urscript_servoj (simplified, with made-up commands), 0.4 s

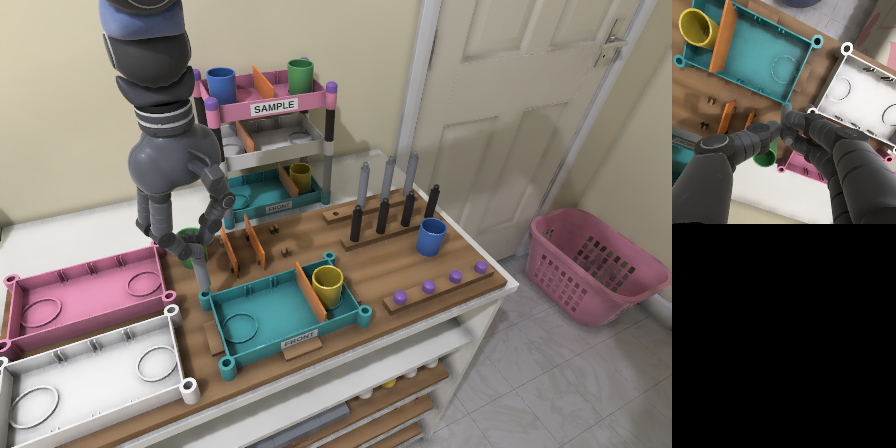R joints 119 21 -120 97 -69 24 75, 798 -75 172, 0 -1 -100, 2 100 -1, 4, tips 0 -14 176, 15 10 177, -15 15 178. Torso joints 598. Base. Camera 383 116 577, 48 -58 -66, -74 -67 6
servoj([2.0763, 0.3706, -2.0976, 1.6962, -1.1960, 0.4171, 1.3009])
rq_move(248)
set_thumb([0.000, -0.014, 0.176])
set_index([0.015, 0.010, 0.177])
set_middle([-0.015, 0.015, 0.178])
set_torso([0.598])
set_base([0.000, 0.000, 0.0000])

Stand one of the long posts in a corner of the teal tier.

servoj([2.0737, 0.3684, -2.0982, 1.6914, -1.1950, 0.4166, 1.2986])
rq_move(255)
set_thumb([0.000, -0.006, 0.173])
set_index([0.015, 0.007, 0.176])
set_middle([-0.015, 0.004, 0.174])
set_base([0.000, 0.000, -0.0004])
